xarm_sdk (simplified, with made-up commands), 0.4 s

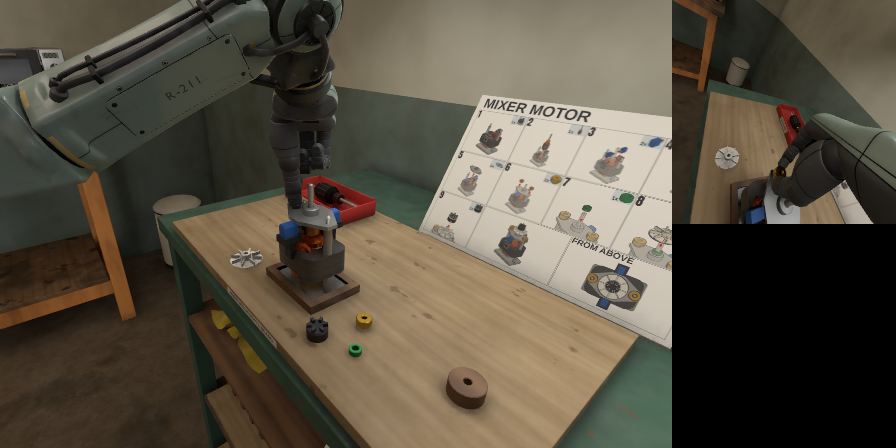R 620 157 156, 0 0 -100, 32 95 0, 4, tips 18 39 149, 21 73 150, 8 53 86, -13 48 76. Camera 524 -346 350, 27 86 -43, 96 -29 2
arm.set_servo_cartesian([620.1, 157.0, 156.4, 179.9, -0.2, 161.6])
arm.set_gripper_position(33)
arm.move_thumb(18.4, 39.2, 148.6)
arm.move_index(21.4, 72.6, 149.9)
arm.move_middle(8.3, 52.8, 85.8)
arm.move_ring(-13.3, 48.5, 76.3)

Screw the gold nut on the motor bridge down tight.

arm.set_servo_cartesian([619.4, 156.0, 156.1, 180.0, 0.2, 125.8])
arm.set_gripper_position(0)
arm.move_thumb(22.6, 55.8, 144.4)
arm.move_index(23.1, 60.0, 145.9)
arm.move_middle(8.3, 52.9, 79.5)
arm.move_ring(-13.2, 49.6, 71.0)
